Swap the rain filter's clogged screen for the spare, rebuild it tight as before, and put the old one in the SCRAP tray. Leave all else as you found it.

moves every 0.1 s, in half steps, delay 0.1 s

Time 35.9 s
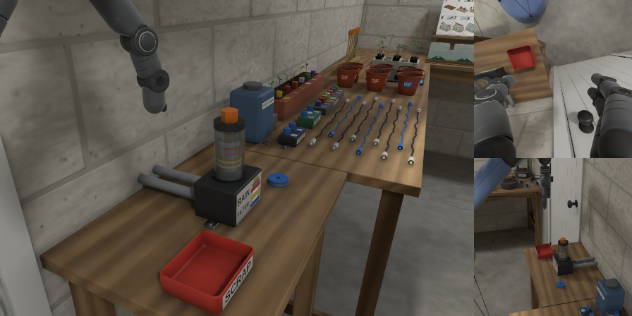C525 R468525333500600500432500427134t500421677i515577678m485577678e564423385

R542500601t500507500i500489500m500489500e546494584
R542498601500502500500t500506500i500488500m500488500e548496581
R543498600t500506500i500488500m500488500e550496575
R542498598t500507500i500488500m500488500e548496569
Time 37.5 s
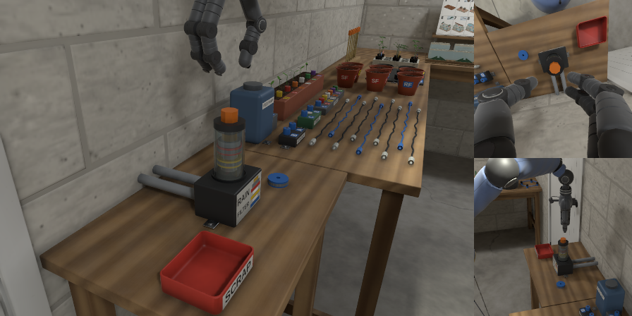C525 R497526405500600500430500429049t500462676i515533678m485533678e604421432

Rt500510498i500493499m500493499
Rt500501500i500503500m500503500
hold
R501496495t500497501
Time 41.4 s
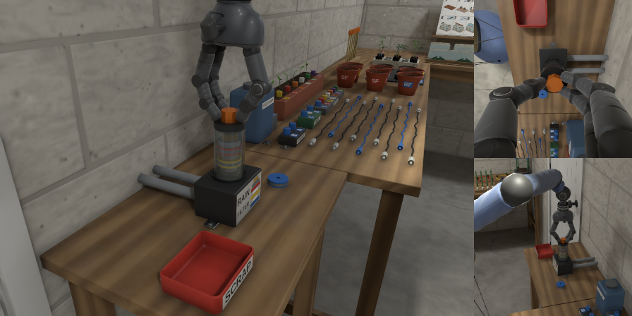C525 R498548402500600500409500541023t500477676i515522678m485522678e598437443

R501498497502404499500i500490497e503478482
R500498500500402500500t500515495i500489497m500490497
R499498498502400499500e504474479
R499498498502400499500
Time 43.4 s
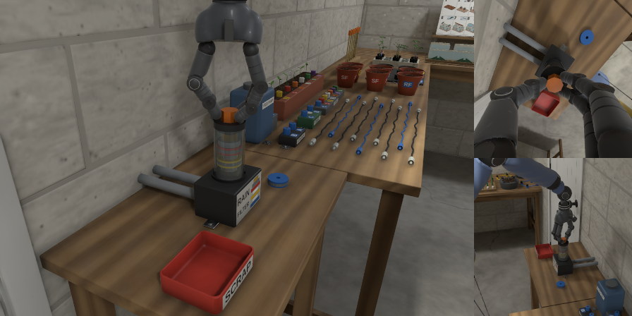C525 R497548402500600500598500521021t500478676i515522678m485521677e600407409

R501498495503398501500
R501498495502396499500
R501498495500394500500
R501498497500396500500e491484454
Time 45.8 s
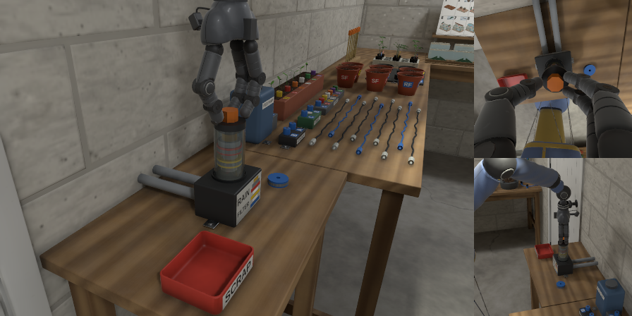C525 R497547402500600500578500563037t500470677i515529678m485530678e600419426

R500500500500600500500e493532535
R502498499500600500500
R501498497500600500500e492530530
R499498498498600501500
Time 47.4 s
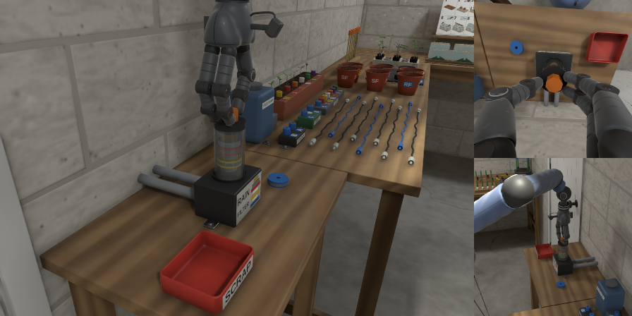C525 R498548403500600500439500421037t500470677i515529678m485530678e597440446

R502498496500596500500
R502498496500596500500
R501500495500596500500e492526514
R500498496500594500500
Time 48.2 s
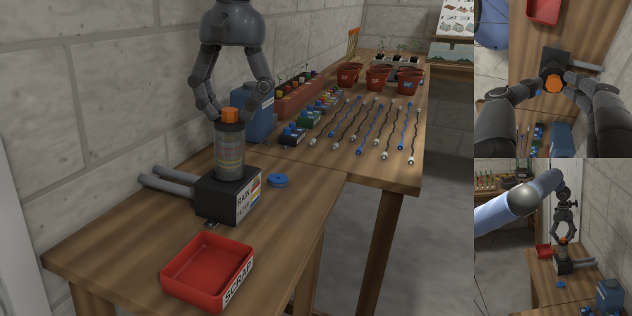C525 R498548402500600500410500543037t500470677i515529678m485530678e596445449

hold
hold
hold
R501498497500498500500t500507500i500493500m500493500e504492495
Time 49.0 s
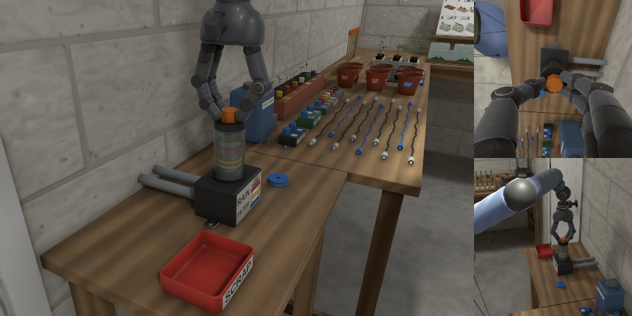C525 R498547402500600500408500538023t500477678i515522679m485522679e597442447

R502498499500418500500t500506496i500495497m500496497e506484490
R502498499502404499500t500510496i500494497m500495497
R500496500503402501500e504478484
R500496500501404502500t500510497i500493498m500493498
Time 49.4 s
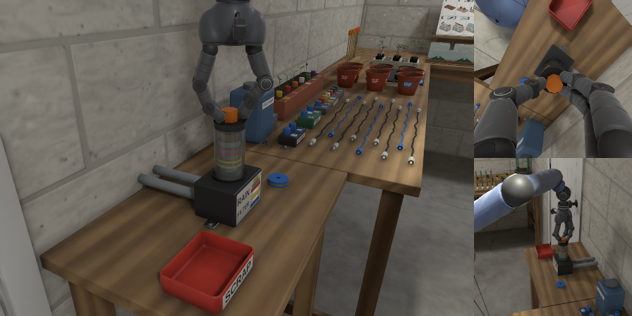C525 R498548403500600500407500464022t500477676i515521678m485522678e598437444

R500496500500404500500e504476484
R497496499502402499500t500509497
R496496498503402501500
R497496499502404499500e503476477
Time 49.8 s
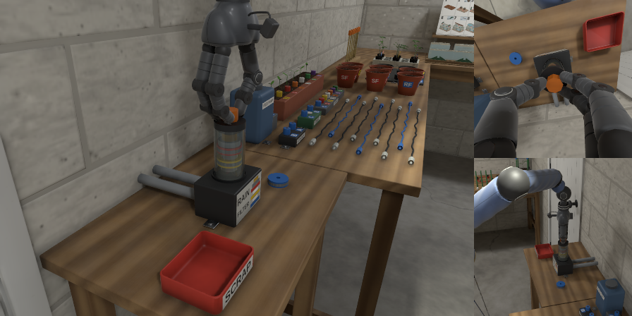C525 R498548403500600500447500415022t500477676i515521678m485522678e599432440

R497496499502402499500
R498496497503400501500e503474475
R498496497501400502500
R498496497500400500500e500474472
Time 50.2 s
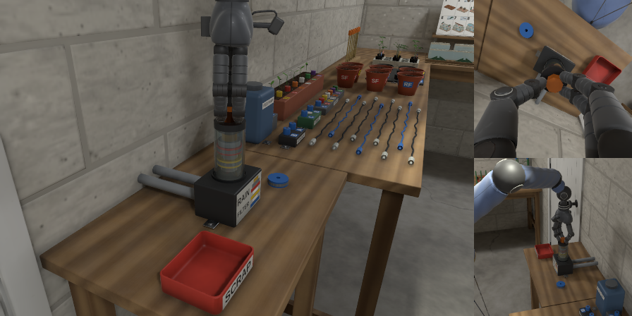C525 R498548403500600500518500402022t500477676i515521678m485522678e600426434

R497496495502398499500
R497496495503398501500
R499496494501398502500e501474467
R499496494500398500500
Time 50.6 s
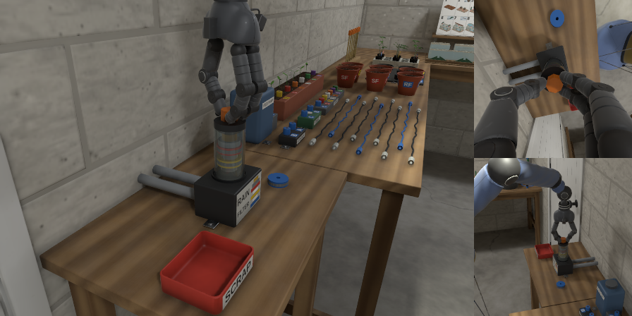C525 R497548403500600500581500441022t500477676i515521678m485522678e600419427

R499496494502398499500
R499496494503400501500e499474463
R500496493501398502500
R501496495500398500500
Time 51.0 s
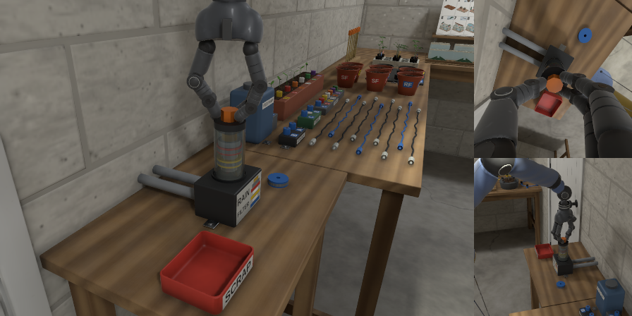C525 R497548403500600500599500514022t500477676i515521678m485522678e601413418

R501496495502398499500e499476459
R501496495503396501500
R501496495501394502500e497474455
R502496496500394500500
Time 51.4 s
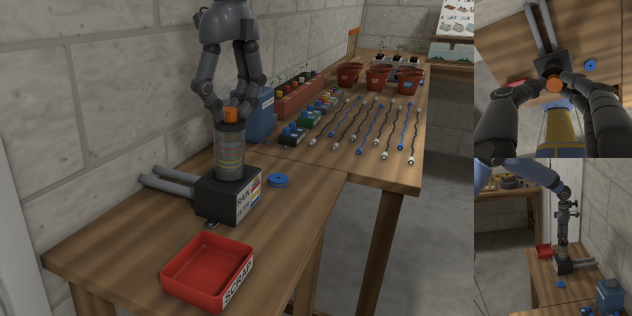C525 R497548402500600500560500580022t500478676i515521678m485522678e600407408

R502496496502394499500
R502496496502394499500
R502496496500394500500e495484452
R503496498500394500500
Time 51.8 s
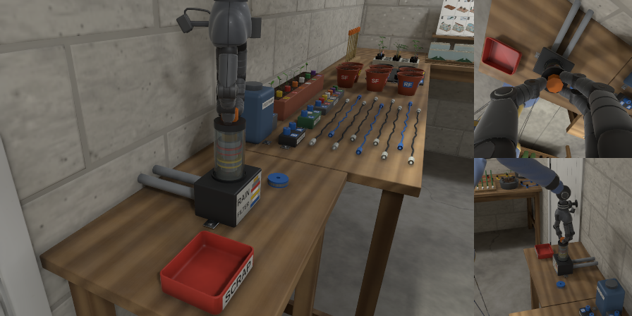C525 R498548402500600500485500599022t500478676i515521678m485522678e600402397

R503496498500404500500
R502496499500442500500
hold
hold
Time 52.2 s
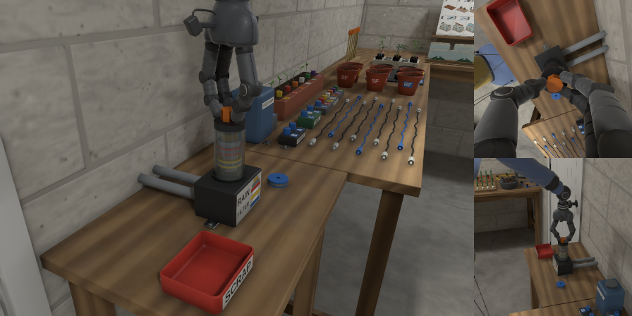C525 R498547402500600500443500582022t500477676i515521678m485522678e599400392

hold
R501496497502512499500t500504499i500497499m500497499e497508523
R501496497500528500500t500499500i500501500m500501500e501516544
R498498497500556500500t500498500i500502500m500502500e505530574
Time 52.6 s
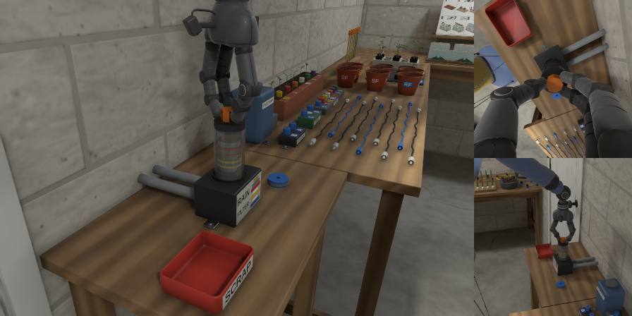C525 R498547402500600500451500587023t500477677i515522678m485523678e600401396

R498498497500584500500t500497500i500503500m500503500e506558622
R498498497500598500500t500496500i500504500m500504500e501572634
R499498498500602500500t500494500i500506500m500505500
R498498497500600500500m500503500
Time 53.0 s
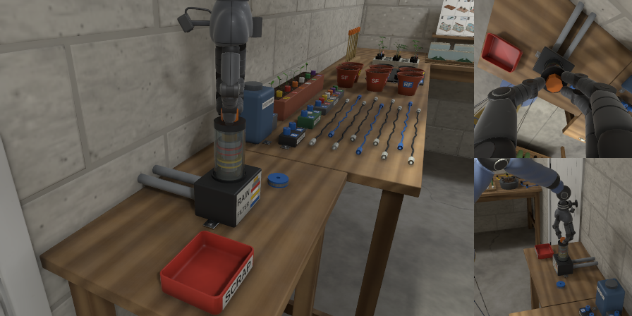C525 R498547403500600500518500598032t500472677i515526678m485527678e601413419

R498496492500600500500
R498498497500600500500
R497500499500600500500e492532533
R498500501498600501500
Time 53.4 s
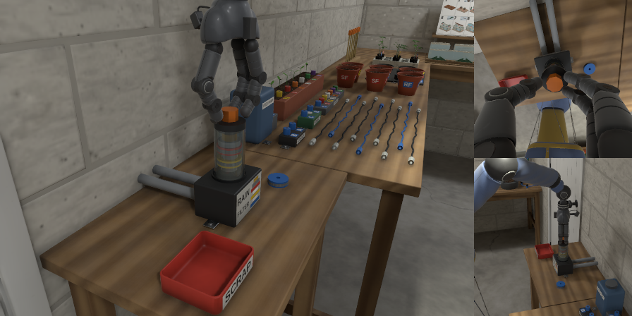C525 R497547402499600500586500551037t500469677i515529678m485529678e600420427

R499498498498600501500
R501498497499600498500e491530528
R501498497499600498500
R499498498500600500500
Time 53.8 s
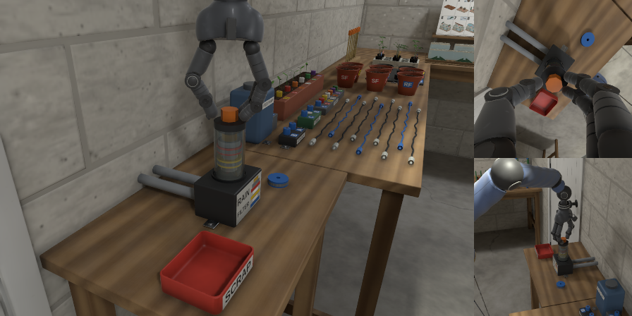C525 R497547403500600500599500488037t500469677i515529678m485529678e599426434

R500498500500598500500e492528526
R502498499500592500500
R501496497500586500500e496512509
R502498499500588500500e496512509
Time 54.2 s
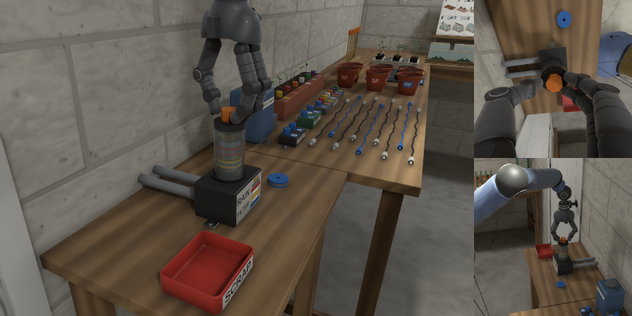C525 R497547403500600500562500421037t500469677i515529678m485529678e599431439

R502498499500596500500
R502500499498598501500e496530524
R503500498498598501500
R502496496500596500500
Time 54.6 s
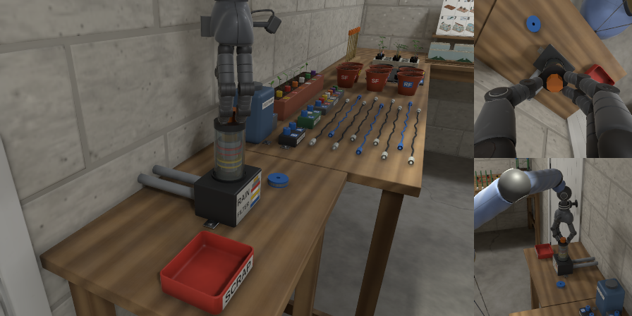C525 R498547403499600500502500400037t500469677i515529678m485529678e598436443

R502496496499596498500e491526517
R501498495497596499500
R501498495500596500500e494526517
R502498496500596500500
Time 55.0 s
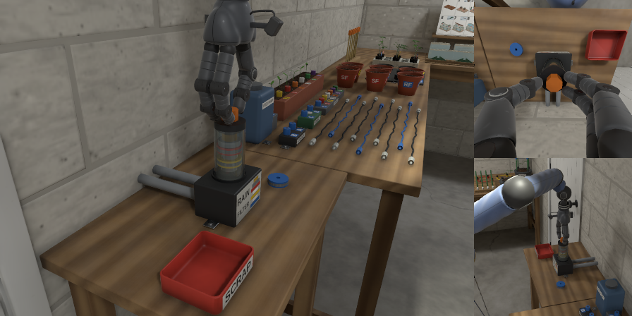C525 R498547403500600500435500424037t500469677i515529678m485529678e597441446

R501498495500596500500e493526516
R501498495498596501500
R501498495500596500500e494524513
R500500496500594500500e497506502
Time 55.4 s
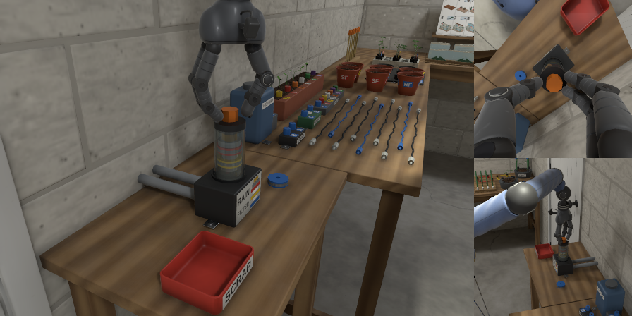C525 R498547403500600500401500486037t500469677i515529678m485529678e596446450

R499498494500588500500e500488493
R500496493500582500500e501494497
R501496495500552500500
R502500499498520501500
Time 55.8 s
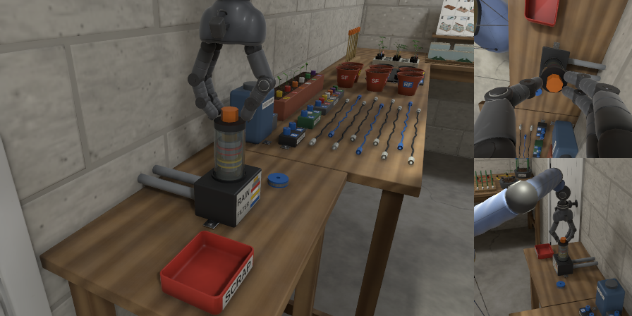C525 R498547402500600500409500541037t500469677i515529678m485529678e596445448

R500498500
hold
hold
R500498496
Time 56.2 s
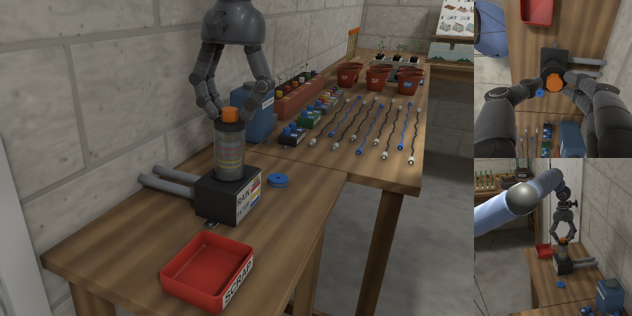C525 R498547402499600500409500542037t500469677i515529678m485529678e596445449

R500498496
hold
R500498496
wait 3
R501498497502498499500t500508500i500492500m500492500e500490493
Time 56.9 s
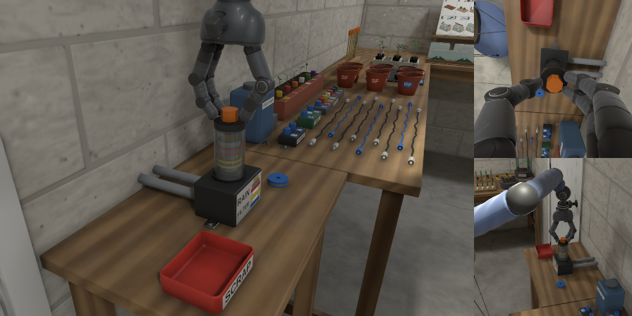C525 R498547402499600500409500542037t500469677i515529678m485529678e596445449

R501498497502494499500t500512500i500488500m500488500e502482487
R501496497500488500500t500512500i500488500m500488500e502488492
R501498497500476500500t500500499i500500499m500500499
R502498499500448500500t500502498i500499498m500497498
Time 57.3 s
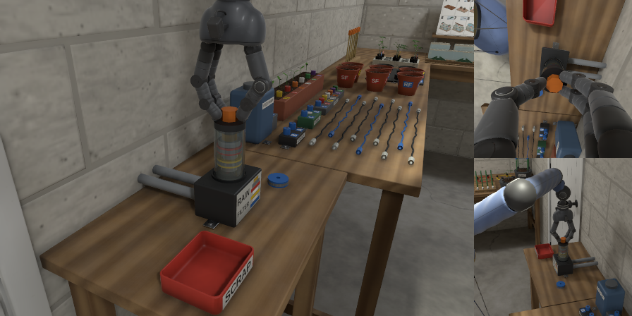C525 R498547402500600500406500533023t500477678i515522679m485523679e597442447

R500498500500420500500t500505497i500497498m500496497e504484491
R500496500502406499500m500495498
R499496498503402501500t500507498i500496499e504478484
R499496498500402500500t500508497i500495498m500494498
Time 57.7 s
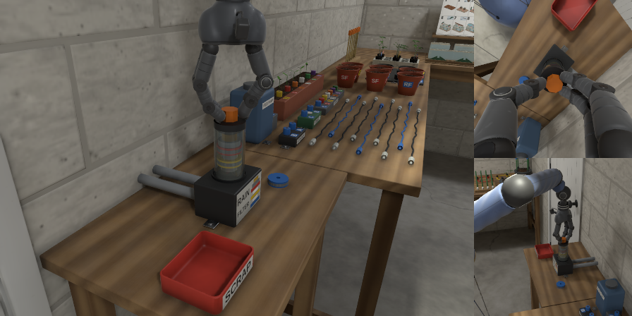C525 R498547403500600500409500459023t500477676i515522678m485522678e598437444

R499496498500404500500e506476483
R497496499502404499500t500509497i500494498m500493498
R499496498503402501500
R498496497501404502500e503478482
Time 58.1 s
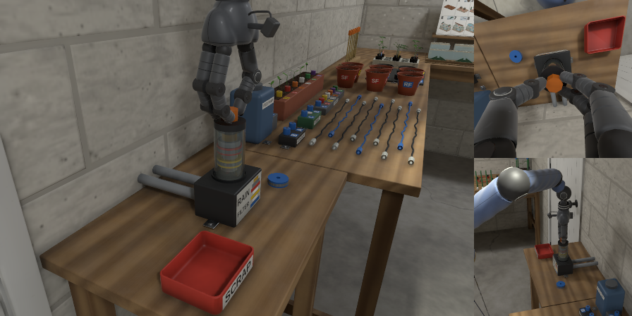C525 R498547403500600500451500413022t500477676i515521677m485521677e599432440

R498496497500402500500
R498496497502400499500e501474474
R498496497503400501500
R497496495503400501500e501474471
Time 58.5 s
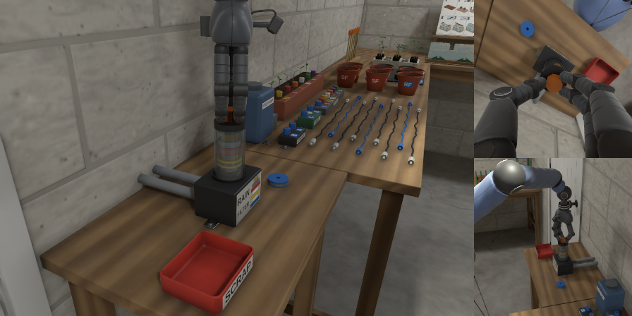C525 R497547403500600500523500403022t500477676i515521677m485521677e600426434

R497496495500398500500
R497496495500398500500e500472469
R497496495502400499500
R499496494503398501500
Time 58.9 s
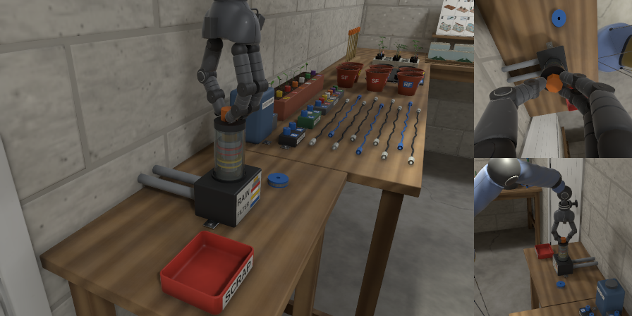C525 R497547403500600500584500445022t500477676i515521677m485521677e600419427

R499496494501398502500e502476468
R499496494500400500500
R500496493502398499500
R500496493501398502500e501474462
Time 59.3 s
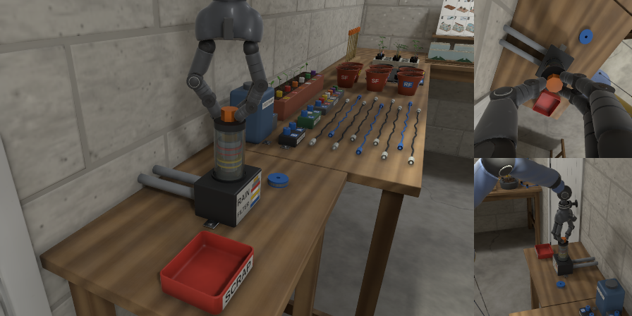C525 R497547402500600500598500518022t500477676i515522677m485522678e600413419

R501496495501398502500
R501496495500396500500
R501496495502394499500
R501496495503394501500e497476453
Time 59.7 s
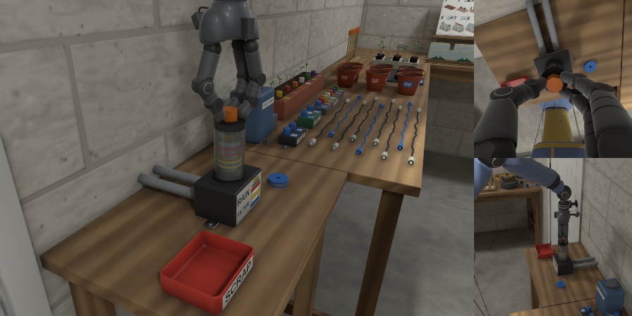C525 R497547402500600500557500582022t500478676i515522678m485522678e600408409

R502496496501394502500
R502496496500394500500
R502496496500396500500e494482450
R502496496502394499500
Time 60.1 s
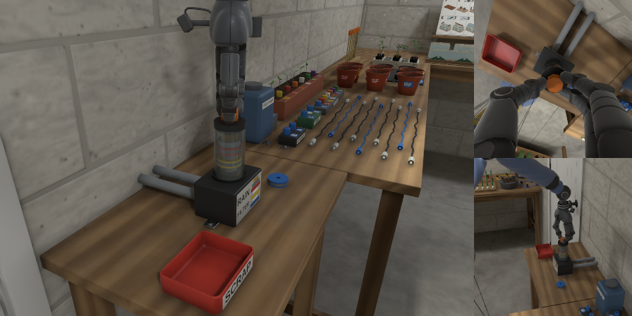C525 R498547402500600500481500598022t500478676i515522678m485522678e600402398

R502496496502404499500
R501496497500444500500
hold
R501496497500498500500
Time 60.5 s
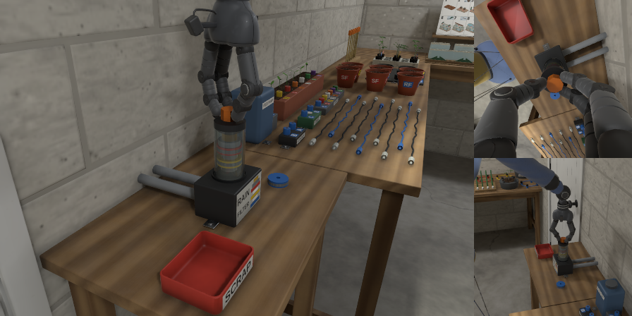C525 R498547402500600500440500580022t500478676i515522678m485522678e599400392

R501496497500500500500
hold
R500496496500502500500t500506498i500495499m500495499
R498496497500512500500t500502500i500499500m500498500e499512529
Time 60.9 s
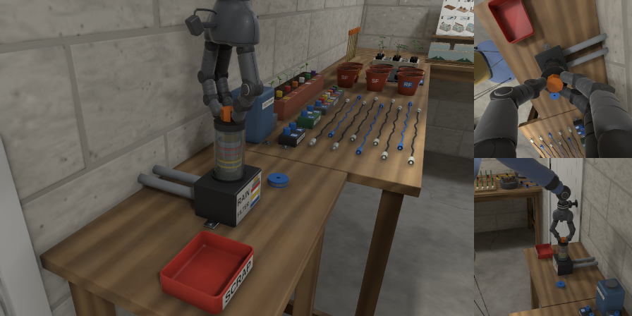C525 R498547402500600500440500580022t500478676i515522678m485522678e600400392

R498496497500530500500t500499500i500501500m500501500e501518553
R498498497500560500500t500498500i500502500m500502500e504534584
R497500495498588501500t500497500i500504500m500503500e504562628
R499498498498600501500t500495500i500505500m500503500e502574632
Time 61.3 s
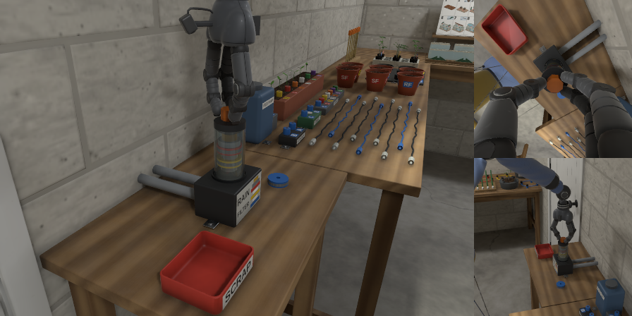C525 R497547401499600500478500598027t500475676i515524678m485526678e601407410

R500498500500602500500t500494500i500505500m500504499
R500498496500600500500
R498496492500600500500m500502500
R498498497499600498500
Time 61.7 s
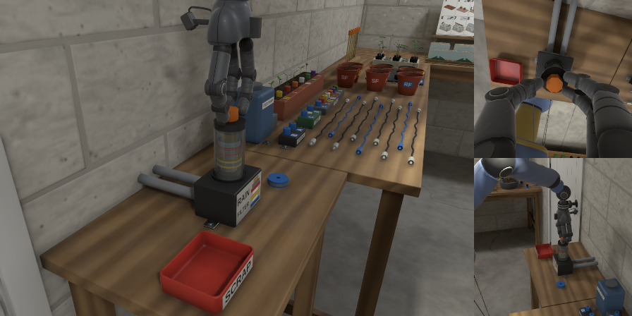C525 R497547402499600500559500581037t500470676i515529678m485530678e601417425

R498498501499600498500
R498500501500600500500e492532533
R499498498500600500500
R501498497500600500500e493530527
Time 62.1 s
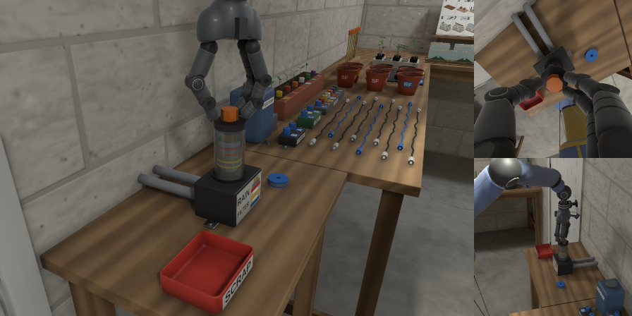C525 R497547402500600500596500527037t500470676i515529678m485530678e600424432

R500498500500600500500
R500498500500602500500
R500498500498600501500e493530527
R502498499498592501500e495516515
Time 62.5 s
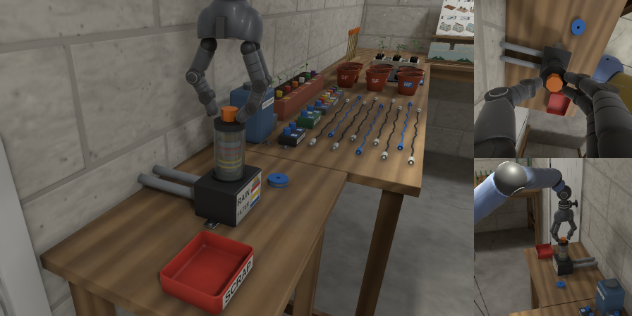C525 R497547403500600500589500454037t500470676i515529678m485530678e599430438

R501498497500586500500e495512508
R501498497500590500500
R502498499500596500500e493528520
R502498499497598499500
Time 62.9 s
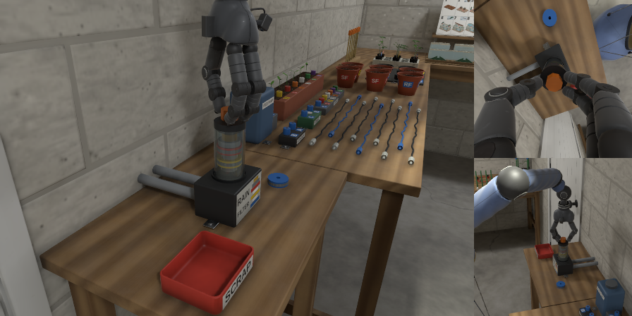C525 R497547403499600500539501408037t500470676i515529678m485530678e598434441

R502500496497598499500e493528520
R502498496500596500500
R502496496500596500500
R502498496500596500500e492528519
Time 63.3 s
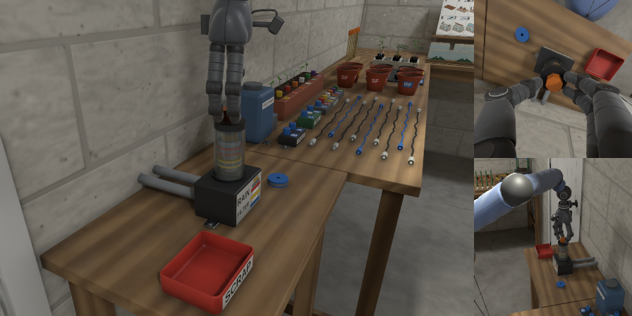C525 R498547403500600500467500405037t500470676i515529678m485530678e597439445

R502498496500596500500
R501498495500596500500e493524516
R501498495498596501500
R502498496497592499500e494524513
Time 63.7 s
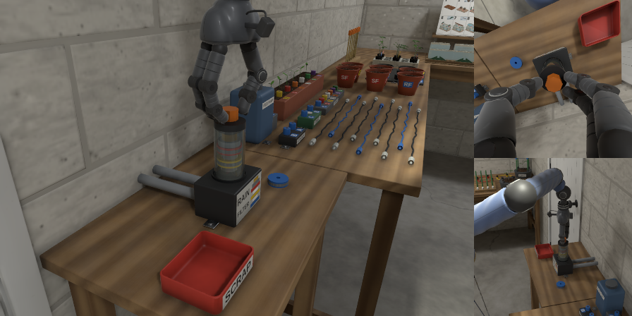C525 R498547403499600500413500451037t500470676i515529678m485530678e596444449

R502500496497586499500
R500498496500584500500e499492494
R499498494500586500500e499486491
R500496493500584500500
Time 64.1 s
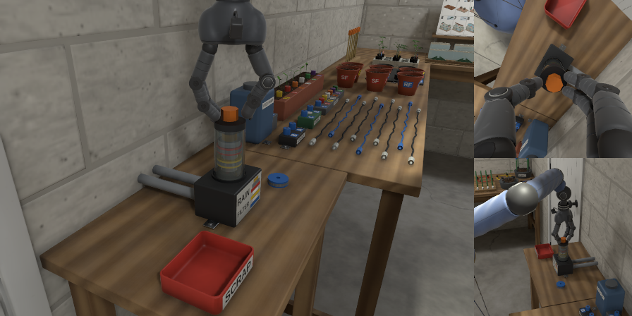C525 R498547402500600500401500514037t500470676i515529678m485530678e596444448

R501498495500560500500
R500498500500526500500
hold
R500498496
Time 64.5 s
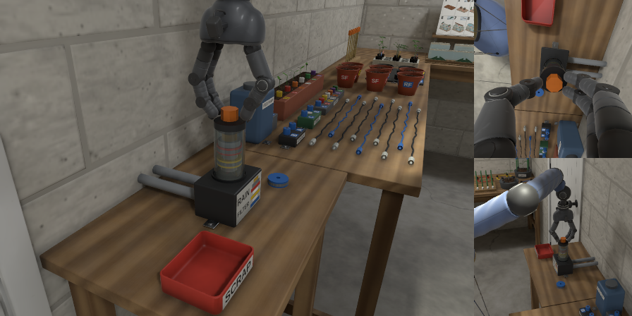C525 R498547403500600500409500540037t500470676i515529678m485530678e596446449

Rt500501500i500498500m500498500
R500498496500498500500t500510500i500490500m500490500e501490495
R501498497500496500500t500512500i500488500m500488500e506482490
R501496497500490500500t500512500i500488500m500488500e505486492
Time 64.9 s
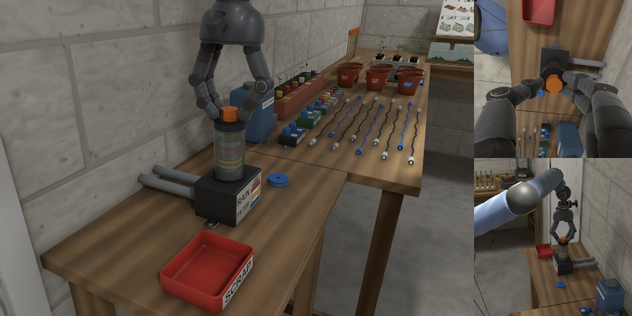C525 R498547402500600500408500539024t500476677i515522678m485523679e596444448

R501498497500482500500t500501499i500500499m500499499
R501498497500456500500t500504497i500498498m500497497
R500498500503426501500t500508496i500495497m500494497e504486491
R500498500503408501500m500494497
